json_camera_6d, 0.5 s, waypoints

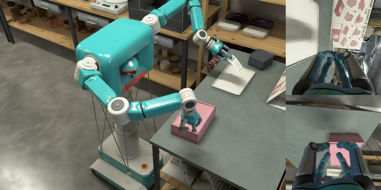R 230 149 1434, 20 63 75, -25 -71 66, 28, tips 0 -21 123, 21 0 123, 0 20 123, -21 0 123. L 515 -223 1796, 83 56 2, 56 -83 -3, 0, tips 0 5 121, 6 0 122, 0 -5 123, -6 0 123. Base. Camera 1206, -6 -76 -65
{"right": {"position": [0.230, 0.149, 1.434], "rotation": [-0.948, 0.319, -0.011, -0.247, -0.713, 0.657], "gripper": 0.028, "thumb": [0.000, -0.021, 0.123], "index": [0.021, 0.000, 0.123], "middle": [0.000, 0.020, 0.123], "ring": [-0.021, 0.000, 0.123]}, "left": {"position": [0.515, -0.223, 1.796], "rotation": [-0.006, -0.035, 0.999, 0.556, -0.831, -0.026], "gripper": 0.000, "thumb": [0.000, 0.005, 0.121], "index": [0.006, 0.000, 0.122], "middle": [0.000, -0.005, 0.123], "ring": [-0.006, 0.000, 0.123]}, "base": [0.000, 0.000, 0.000]}

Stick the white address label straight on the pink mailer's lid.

{"right": {"position": [0.230, 0.149, 1.433], "rotation": [-0.948, 0.319, -0.010, -0.247, -0.713, 0.657], "gripper": 0.028, "thumb": [0.000, -0.021, 0.123], "index": [0.020, 0.000, 0.123], "middle": [0.000, 0.021, 0.123], "ring": [-0.020, 0.000, 0.123]}, "left": {"position": [0.448, -0.158, 1.718], "rotation": [-0.059, -0.057, 0.997, 0.566, -0.824, -0.013], "gripper": 0.000, "thumb": [0.000, -0.014, 0.108], "index": [-0.025, -0.002, 0.094], "middle": [0.000, 0.028, 0.091], "ring": [0.029, -0.002, 0.091]}, "base": [0.000, 0.000, 0.000]}
